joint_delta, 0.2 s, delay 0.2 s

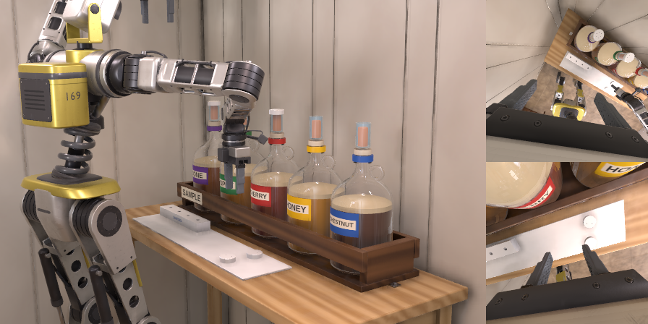R joints 81 83 -108 130 72 -70 72, 289 -320 190, 0 0 -100, -37 -93 0, 58. L joints 150 12 -127 57 -32 110 -145, 427 123 671, 0 0 -100, 0 -100 0, 110. Torso joints 461. Base. Camera -1051 -1481 589, 75 63 -18, 64 -77 -1

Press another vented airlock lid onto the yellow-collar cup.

R367504427455347655570500 B500500500
